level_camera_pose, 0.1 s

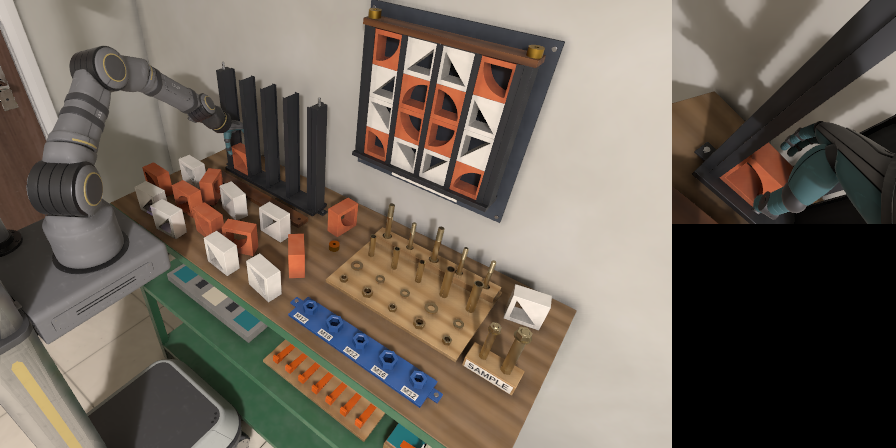R -277 702 1243, 8 99 8, 65 -11 75, 63, tips 13 2 104, 18 77 105, 4 78 105. Base. Camera 1599, 3 63 78, 100 -4 0
R431676561508599508565489575063t500500500i500500500m500500500 B500500500

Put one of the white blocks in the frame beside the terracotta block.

R423674552508599508565489575063t500499500m500499500
